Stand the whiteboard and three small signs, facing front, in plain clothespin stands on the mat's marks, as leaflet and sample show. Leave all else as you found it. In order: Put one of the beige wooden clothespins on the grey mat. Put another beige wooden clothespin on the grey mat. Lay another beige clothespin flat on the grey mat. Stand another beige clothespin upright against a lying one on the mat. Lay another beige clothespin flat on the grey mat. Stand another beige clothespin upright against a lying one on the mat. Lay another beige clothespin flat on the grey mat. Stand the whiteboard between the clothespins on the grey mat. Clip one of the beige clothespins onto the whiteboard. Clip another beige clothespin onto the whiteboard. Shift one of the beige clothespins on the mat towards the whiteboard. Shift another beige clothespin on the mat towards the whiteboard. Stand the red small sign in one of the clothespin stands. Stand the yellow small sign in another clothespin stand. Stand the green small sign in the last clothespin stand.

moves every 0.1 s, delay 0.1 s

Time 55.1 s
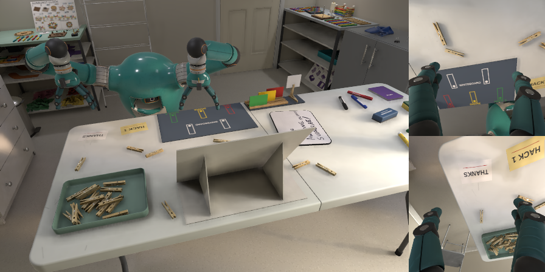C535 R365627498500600500600500500126t500425646i512574647m488574647e312596544 L492630493500600501400500500126t500575645i512426647m488426647e527599553

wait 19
R500497500 L500497500
R500490501e500499496 L500490501e501503495
R500481502499500500500e501495495 L500481502499500500500e501500492
R500476501e503490496 L500477501e498492494
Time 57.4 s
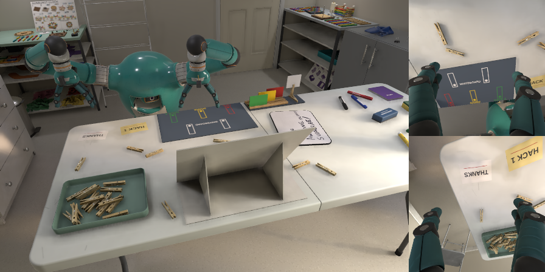C535 R365623498500600500600500500126t500425646i512574647m488574647e313595543 L492625494500600500400500500126t500575645i512426647m488426647e527599551

R500476501e505489496 L500476501e496486497
R500479500e504488497 L500478500e496482499
R500481499e503486499 L500481499e497481501
R500483500e503485500 L500483499e498481502
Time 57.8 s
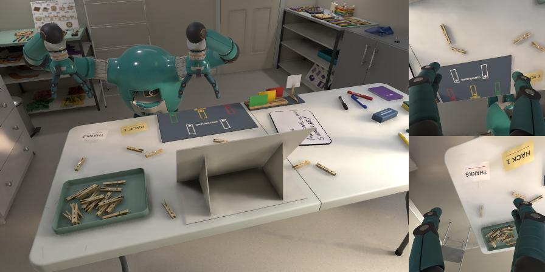C535 R365613498500600500600500500126t500425646i512574647m488574647e314589542 L492615494500600500400500500126t500575645i512426647m488426647e526592550

R500482500e503484500 L500483500e498481502
R500481499e503482501 L500481500e498481501
R500482499e503481502 L500482499e497481501
R500486499e502483502 L500486499e498482501
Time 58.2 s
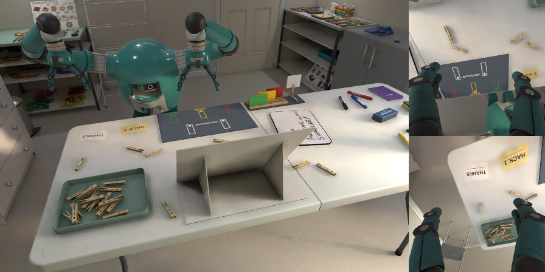C535 R365605498500600500600500500126t500425646i512574647m488574647e315581543 L492607494500600500400500499126t500575645i512426647m488426647e525583551

R500493499501500500500e500488501 L500493499501500500500e500487501
hold
L500501499
hold
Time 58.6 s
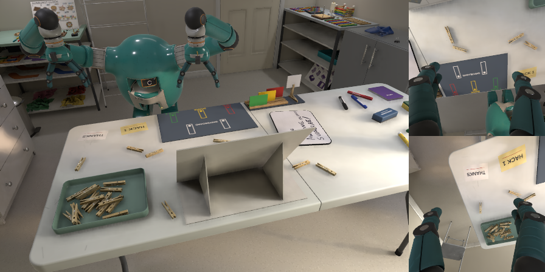C535 R365603498500600501600500500126t500425646i512574647m488574647e315578543 L492606493500600501400500500126t500575645i512426647m488426647e525580551

hold
R500499500
hold
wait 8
L485500498500495500500t500492500i500509500m500509500e493494497
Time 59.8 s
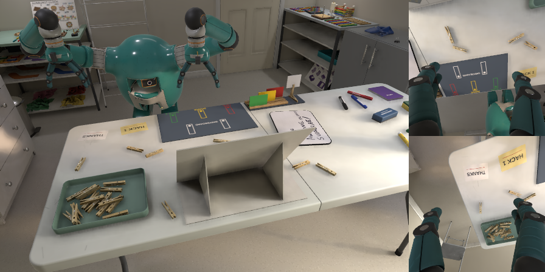C535 R365603498500600500600500500126t500425646i512574647m488574647e315578543 L492605493500600501400500500126t500575645i512426647m488426647e524580551

L469500495500490500500t500488500i500512500m500512500e484489492
L454499491500486500500t500489500i500511500m500511500e474488485
L446499490500483500500t500491500i500511500m500511500
L441500490499482500500t500493500i500511500m500511500
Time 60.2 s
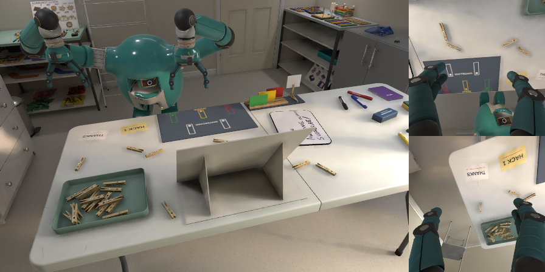C535 R365603498500600500600500500126t500425646i512574647m488574647e315578543 L477605491500600501401500483107t500563646i512439647m488439647e514576545

L441501490499482500500t500494500i500511500m500511500
L441503490500481501500t500494500i500511500m500511500
L444510490500481501500t500494499i500511496m500511496
L453525491500482500500t500493500i500511492m500511492e470503489
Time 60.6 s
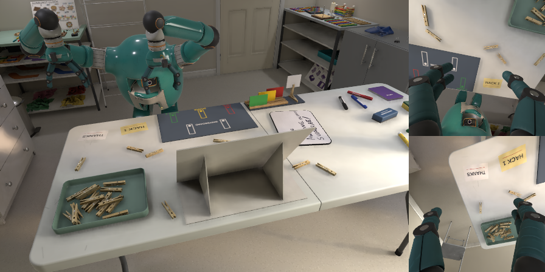C535 R365603498500600500600500500126t500425646i512574647m488574647e315578543 L451606486500600501410500456085t500555646i512453647m488453647e496574537

L465540493499482500500t500492500i500513485m500513485
L474550495499481501500t500491497i500512488m500512488
L482555496500481501500t500491493i500511492m500511492
L484557497500482501500t500491489i500510497m500510497
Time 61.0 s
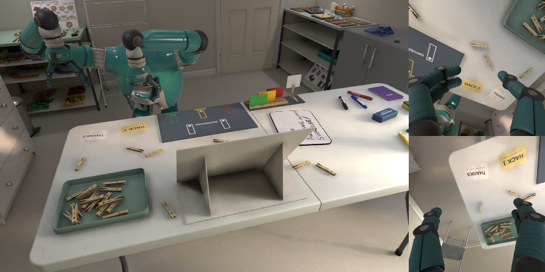C535 R365603498500600500600500500126t500425646i512574647m488574647e315578543 L438622483500600500423500436061t500546645i512468633m488468633e491578533

L484557497500482500500t500488487i500506499m500506499
L484556497500482500500t500489491i500505500m500505500
L484556497499482500500t500492495i500504500m500504500
L487550498499483501500t500494498
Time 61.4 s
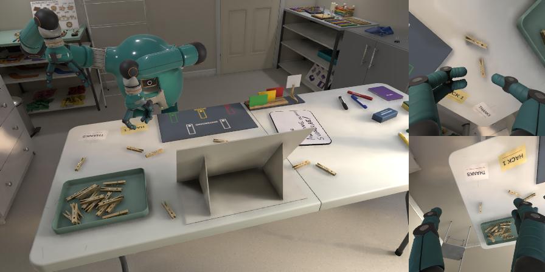C535 R365603498500600500600500500126t500425646i512574647m488574647e315578543 L430650482500600501447501415036t500530630i512477631m488477631e488591528

L490543499500486501500t500495500
L493533499500491500500t500493500
L496521499t500495499i500502499m500502499
L499510500t500497500i500501500m500501500
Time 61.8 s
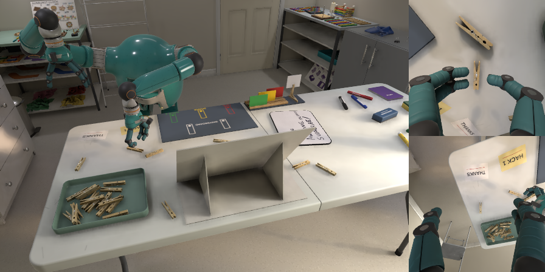C535 R365603498500600500600500500126t500425646i512574647m488574647e315578543 L426667481500600500463500407026t500523630i512480631m488480631e485598525

Lt500499499i500502499m500502499
Lt500500501i500499500m500499500
hold
hold
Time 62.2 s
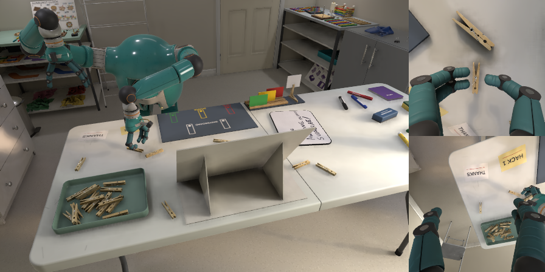C535 R365603498500600500600500500126t500425646i512574647m488574647e315578543 L426668481500600500462500407024t500521630i512480630m488480630e485598525

L500501500500499500500
L501503499
L501505499
L501505500
L501505500
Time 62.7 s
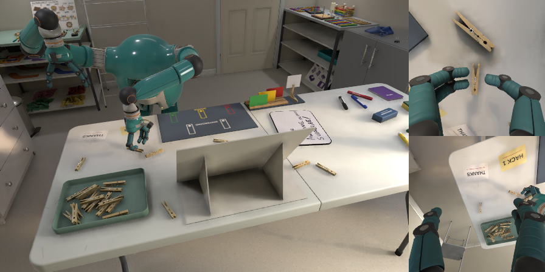C535 R365603498500600500600500500126t500425646i512574647m488574647e315578543 L426670481500600500463500407025t500522630i512480630m488480630e485599525

L502504500
L502504500
L501505500
L501505500
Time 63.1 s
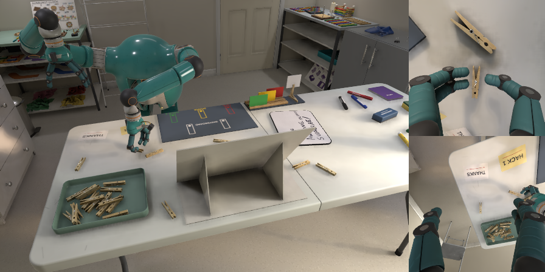C535 R365603498500600500600500500126t500425646i512574647m488574647e315578543 L427672481500600500463500407025t500522630i512480630m488480630e486600525

L501505499500499501500
L501505499
L500505500
L500506500
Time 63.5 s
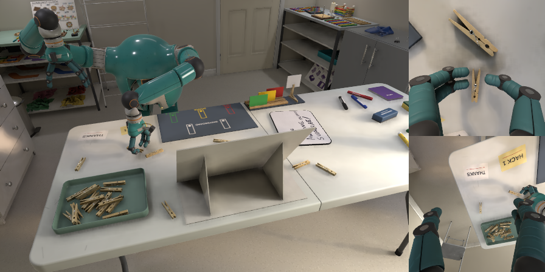C535 R365603498500600500600500500126t500425646i512574647m488574647e315578543 L427674481499600500464500407025t500522630i512480630m488480630e486602525

L500506500
L500505500
L500505500
L500506500
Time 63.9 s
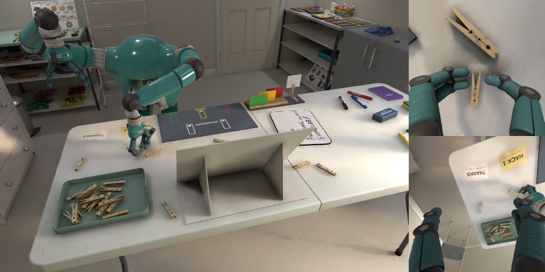C535 R365603498500600500600500500126t500425646i512574647m488574647e315578543 L427676481499600500464500407025t500522630i512480630m488480630e486603525

L500506500
L500500500
Li500500501m500500501
L500500500
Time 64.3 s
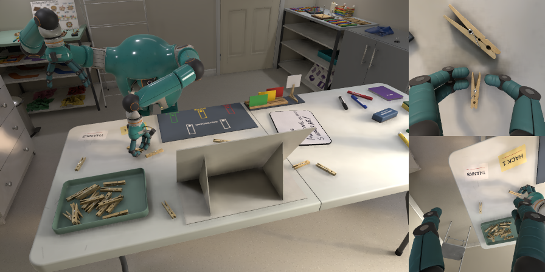C535 R365603498500600500600500500126t500425646i512574647m488574647e315578543 L427677481499600500464500407025t500521630i512480630m488480630e486603525

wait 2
Lt500500499
Lt500495500i500505500m500505500
hold
Li500505500m500505500
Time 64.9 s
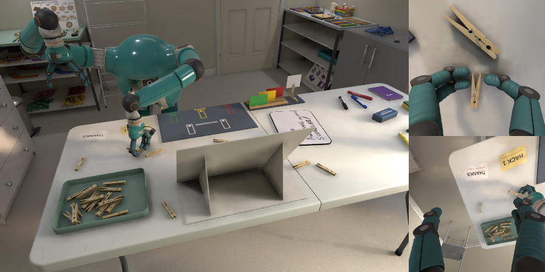C535 R365603498500600500600500500126t500425646i512574647m488574647e315578543 L427677481499600500464500407018t500518630i512483630m488483631e486603525

Lt500497500i500505500m500505500
Lt500497500i500505500m500505500
Lt500497500i500505500m500505500
Lt500501500i500501500m500501500
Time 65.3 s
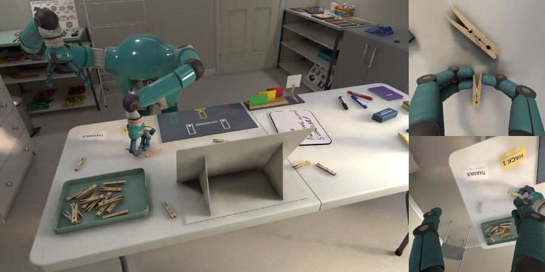C535 R365603498500600500600500500126t500425646i512574647m488574647e315578543 L427677481499600500464500407011t500515630i512488631m488488631e486603525

Lt500499498i500501499m500501499
Lt500496497i500502498m500503498
Lt500494497i500504498m500504498
hold
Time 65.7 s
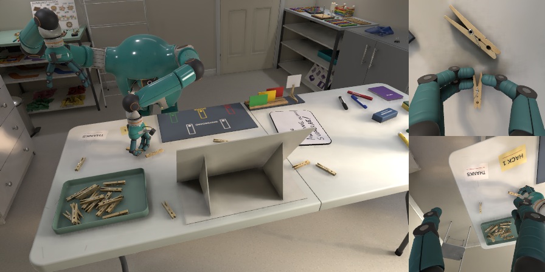C535 R365603498500600500600500500126t500425646i512574647m488574647e315578543 L427677481499600500464500407010t500515629i512488630m488488630e486603525

Lt500495498i500505498m500505498
hold
hold
R494505501500489500500t500506500i500494500m500494500e494498505 L500495500
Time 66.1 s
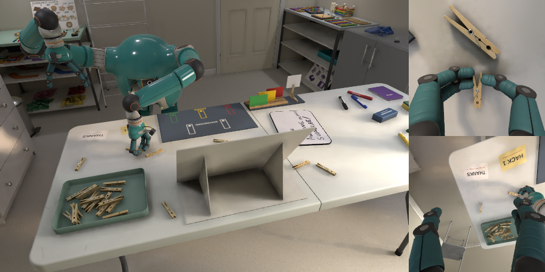C535 R365603498500600500600500500126t500425646i512574647m488574647e315578543 L427677481499600500464500407009t500515629i512488630m488488630e486603525

R487511502500477500500t500512500i500488500m500488500e487497511 L500490500500501500500
R481516503500466500500t500511500i500489500m500489500e482501513 L501484500499503500500
R478518503500459500500t500509499i500490499m500490499e480508512 L502482501500507499500
R476520503500457500500t500507500i500489500m500489500 L503481501500512499500
